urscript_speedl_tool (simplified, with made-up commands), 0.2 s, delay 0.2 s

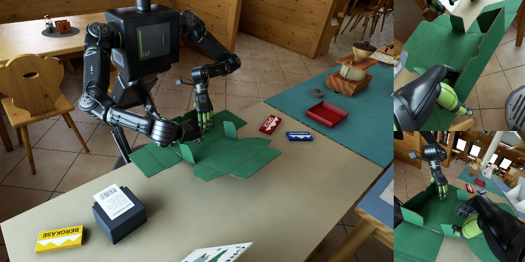R -4 608 732, -3 92 40, 76 -24 60, 27, tips 15 26 124, 21 68 125, 4 68 126, -12 69 122, -28 71 109. L 53 717 994, -1 100 4, -22 -5 97, 96, tips 16 7 124, 21 -106 124, 4 -107 125, -13 -107 122, -28 -104 102. Base. Camera 1517, 4 62 79, 100 -6 0

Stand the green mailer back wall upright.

right: speedl(in_tool([-0.013, 0.001, 0.132, 0.04, 0.03, 0.02]), a=5)
right: rq_move(182)
right: set_thumb([0.000, 0.000, 0.000])
right: set_index([0.000, 0.000, 0.000])
right: set_middle([0.000, 0.000, 0.000])
right: set_ring([0.000, 0.000, 0.000])
right: set_little([0.000, 0.000, 0.000])
left: speedl(in_tool([-0.003, 0.000, 0.001, 0.00, 0.00, 0.00]), a=5)
left: rq_move(35)
left: set_thumb([0.000, 0.000, 0.000])
left: set_index([0.000, 0.000, 0.000])
left: set_middle([0.000, 0.000, 0.000])
left: set_ring([0.000, 0.000, 0.000])
left: set_little([0.000, 0.000, 0.000])
set_base([0.000, 0.000, 0.00])
